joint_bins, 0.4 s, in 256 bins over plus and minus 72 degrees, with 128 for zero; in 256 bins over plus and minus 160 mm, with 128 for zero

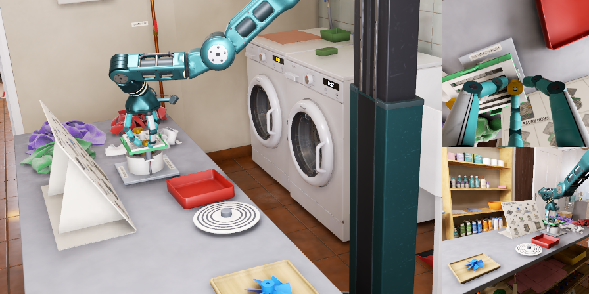R joints 13 43 48 -36 -108 -68, 540 -172 942, 1 0 -100, 66 75 0, 31, tips 0 -24 152, 21 12 152, -21 12 152. Torso joints 797. Base. Camera 625 1483 1514, -17 -92 -35, -98 20 -7

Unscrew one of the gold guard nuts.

128 128 128 128 127 130 46 128 129 128 126 127 128 130 127 128 128 128 128 128
